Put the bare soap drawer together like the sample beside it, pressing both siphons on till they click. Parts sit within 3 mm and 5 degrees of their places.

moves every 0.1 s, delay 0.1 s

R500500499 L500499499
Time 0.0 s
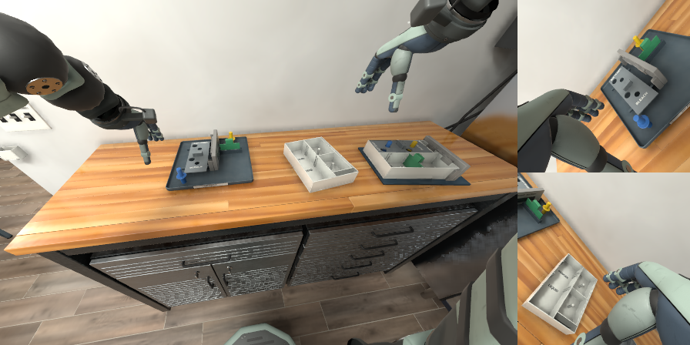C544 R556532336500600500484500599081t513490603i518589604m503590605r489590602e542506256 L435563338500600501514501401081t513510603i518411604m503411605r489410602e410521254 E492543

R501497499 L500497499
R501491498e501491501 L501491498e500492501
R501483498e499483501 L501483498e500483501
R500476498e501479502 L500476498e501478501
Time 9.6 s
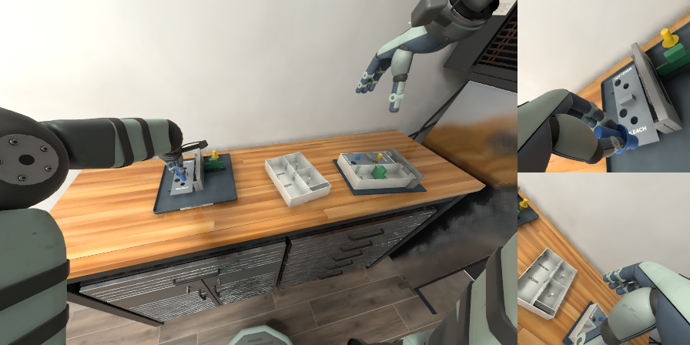C544 R556532336501600500484501599081t513490603i518589604m503590605r489590602e543506257 L433601360500600500562500422009t513472605i517451605m504451606r490457602e447523275 E492543

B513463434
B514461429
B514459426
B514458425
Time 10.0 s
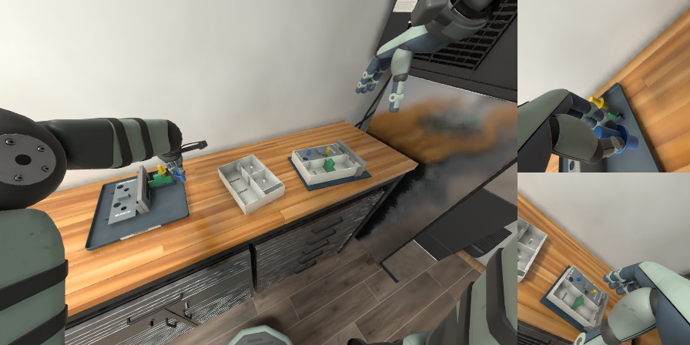C545 R556532336500600499484501599081t513490603i518589604m503590605r489590602e542506256 L433601359500600500562500422009t513472605i517451605m504451606r490457602e446523274 E492543

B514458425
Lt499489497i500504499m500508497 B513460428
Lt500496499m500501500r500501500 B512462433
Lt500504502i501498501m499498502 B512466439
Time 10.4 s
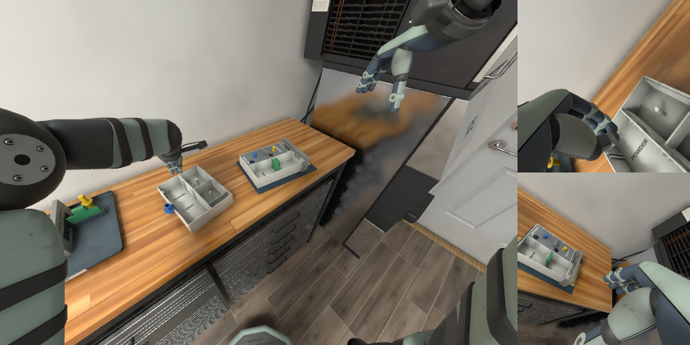C545 R556532336500600499484501599081t513490603i518589604m503590605r489590602e541506255 L432601359500600500562500422000t513464603i517455604m504457604r490457602e445523273 E492543

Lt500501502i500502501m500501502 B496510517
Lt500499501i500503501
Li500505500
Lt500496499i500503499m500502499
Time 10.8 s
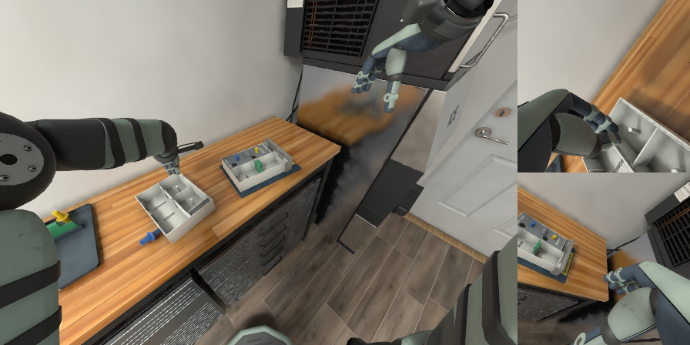C545 R551532334501600499484501599081t513490603i518589604m503590605r489590602e536506252 L428602357500600500563499422000t513465605i518456606m504458606r490458602e440522270 E492543

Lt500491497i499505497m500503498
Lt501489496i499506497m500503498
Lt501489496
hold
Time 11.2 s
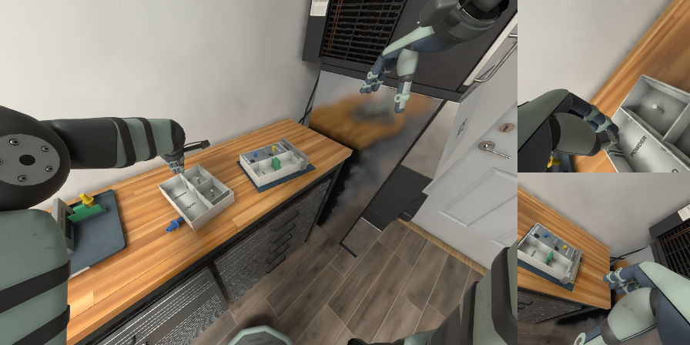C544 R558532337499600500485500599081t513490603i518589604m503590605r489590602e542507259 L434600361499600501562501421000t512463604i517456605m503459605r490458602e445524277 E492543

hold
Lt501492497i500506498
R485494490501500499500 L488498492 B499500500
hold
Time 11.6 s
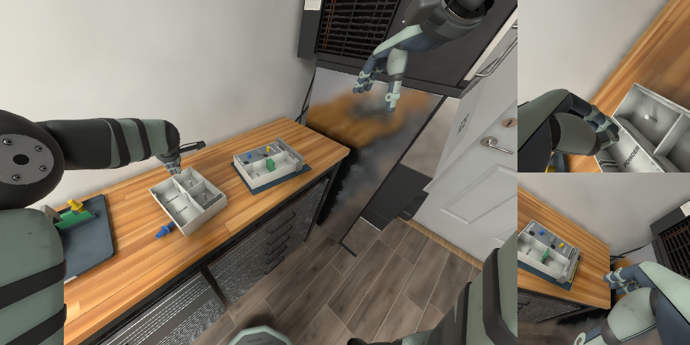C545 R555531336501600499484501599081t513490603i518589604m503590605r489590602e544506255 L433602359501600500562499422000t512463604i518456605m503459605r490458602e448523273 E492543

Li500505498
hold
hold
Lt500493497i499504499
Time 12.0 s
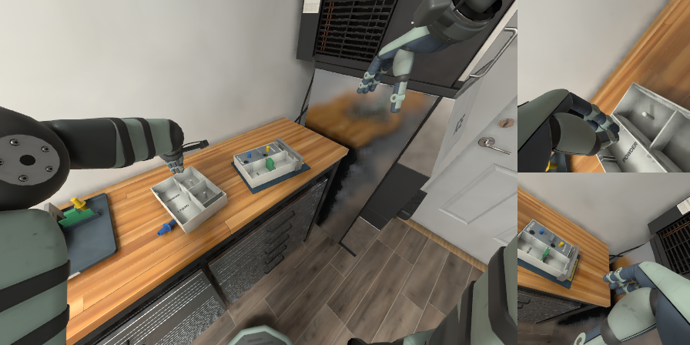C544 R556532337499600500484500599081t513490603i518589604m503590605r489590602e540506257 L433600360499600500562500422000t512463604i519456605m503459605r490458602e444523275 E492543

Lt500501500i499495502m501505495r500501499
Lt499519503i499478503m501510483r502509490
Lt498534503i497463500m501509468r503514472
Lt498540500i498462497m501504466r501508460
